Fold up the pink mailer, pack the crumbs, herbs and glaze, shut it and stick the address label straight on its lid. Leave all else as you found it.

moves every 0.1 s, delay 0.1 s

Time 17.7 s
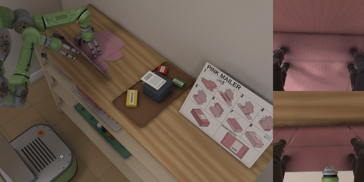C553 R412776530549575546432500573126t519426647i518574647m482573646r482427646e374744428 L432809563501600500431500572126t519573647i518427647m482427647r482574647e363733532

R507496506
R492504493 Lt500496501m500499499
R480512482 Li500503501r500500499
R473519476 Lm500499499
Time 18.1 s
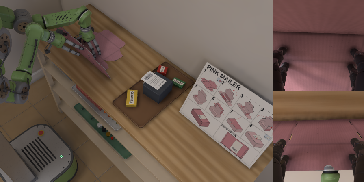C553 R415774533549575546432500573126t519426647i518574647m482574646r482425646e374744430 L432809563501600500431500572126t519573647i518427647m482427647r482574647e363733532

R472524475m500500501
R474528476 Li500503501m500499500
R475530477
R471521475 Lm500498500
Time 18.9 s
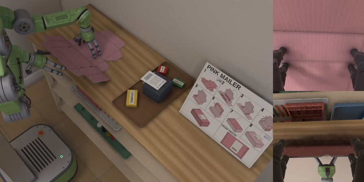C553 R392786513550573546432500573126t519426647i518574647m482574647r482425646e383744410 L432809563501600501431500572126t518574647i518427647m482426647r482574646e363733532

R520478524505500494500 L496472509
R527496529506500492500 L493462520500499498500t500501500i500499500
R526513528507500492500 L488464528501496498500t500503499i500498499m500501500
R520529521506500494500 L483470534502493497500t500503499i500498499
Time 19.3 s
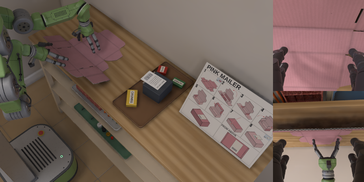C553 R399778521555565551432500573126t519426647i518574647m482574647r482426646e380747414 L431800567501600500430501572126t518571648i518428647m482425646r482574647e360733533

R513540513504500495500 L481475537502491496500
R507547507505500495500 L480479539502490497500
R503547503506500494500 L482480541503490497500
R500542499506499494500 L486484543503491496500
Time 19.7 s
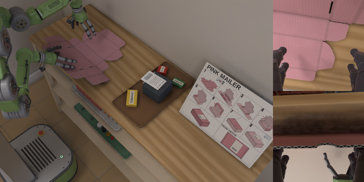C553 R406794528561556556432500574126t519426647i518574647m482574647r482426646e378752417 L423789583506600504422503562126t518574647i518426647m482427646r482574647e355734539

R497533498505499494500 L490489545503491496500
R497518498503500496500 L495494546503490496500
R498507498501500499500t500501500 L499498545503491496500
L502502539502492497500
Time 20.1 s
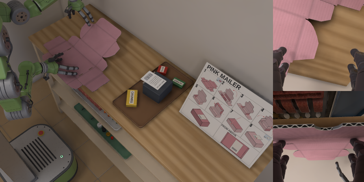C553 R405806529565546560432499573126t518425647i518573647m482574647r482426646e378755419 L419784603511599509414505551126t518574647i518426647m482427646r482574647e354730547

L503503531502494497500
Rt502503501i500502499 L502501517502497498500
hold
Rt502504501 L500500499
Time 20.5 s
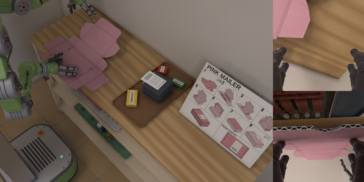C553 R405806529565546561432499573126t517424646i518573647m482574647r482426646e378755418 L420784617514598512410507543126t518574647i518426647m482427646r482574647e356722555

Rt503504501i500503499
Rt503504501 L500503500
Rt503505502 L502517500
Ri500503499 L503530501
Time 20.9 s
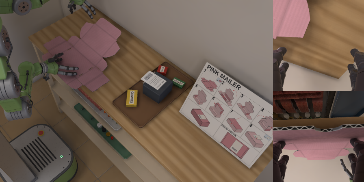C553 R406806529565546561432499573126t517424646i518573647m482574647r482426646e378755419 L420785617514598513410507543126t518574647i518426647m482427646r482574647e356723555

Rt503505502 L500531499
L498523498
Rt504505502 L495513496
Rt504506502 L493501495
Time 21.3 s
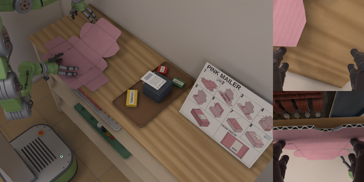C553 R406806529565546561432499573126t518425646i518573647m482574647r482426646e378755419 L420796617514598513410507543126t518574647i518426647m482427646r482574647e357721556

Ri500503498 L493490495500503500500
L493481494501507501500
L492474493502514502500
Rt503507502 L492470492503521503500
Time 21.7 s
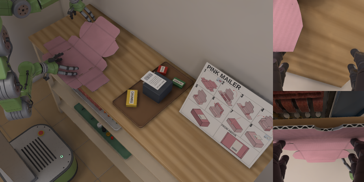C553 R406806529565546560432500573126t518425646i518574646m482574647r482426646e378755419 L418794615514598513412507547126t518574647i518426646m482427646r482574647e354727553

Ri500503499 L490469489503527505500
L489470486502529506500
L488475482499529508500
Rt504507503 L487480479497529509500
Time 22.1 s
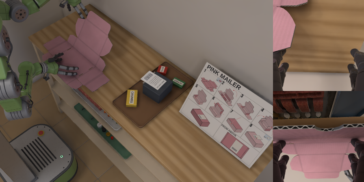C553 R406806529565546560432500573126t518425646i518574646m482574647r482426646e378755419 L414780610513598512435500576126t518574647i518426646m482427646r482574647e351730550

L486486475497528509500
Ri500502500 L485491472497528508500i500500501
L486496471496528507500
L488502472496527506500
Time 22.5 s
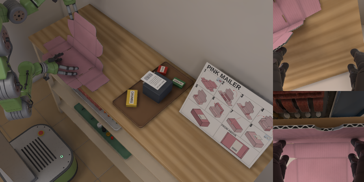C553 R406806529565546560432500573126t519425647i518574646m482574647r482426646e378755419 L408773599505600505472497596126t518574647i518426647m482427646r482574647e350730546

Rt503507502 L494514471497520504500
L500525469498512501500
L505533472499506500500i500498499
L508538475i500498498
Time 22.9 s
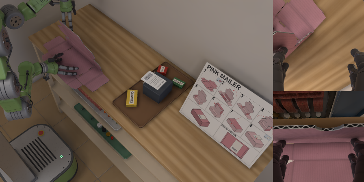C553 R406806529565546561432500573126t519426647i518574647m482574647r482426646e378755419 L406779586500600500502500600126t518574647i518428648m482427646r482574647e347734539

L509538482i500497498
L507534489
L504529494i500496498
Rt503507502 L500525496
